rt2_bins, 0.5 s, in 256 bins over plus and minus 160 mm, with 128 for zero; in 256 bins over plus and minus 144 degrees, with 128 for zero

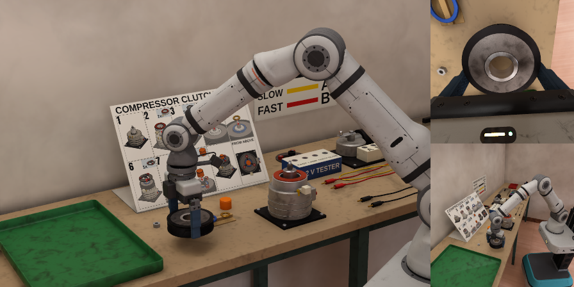R 614 190 61, 0 0 -100, -89 45 1, 110. Base. Camera -374 1388 781, 57 -76 -32, -81 -59 -3

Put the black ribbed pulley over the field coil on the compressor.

0 99 47 188 128 128 119 23 128 128 128
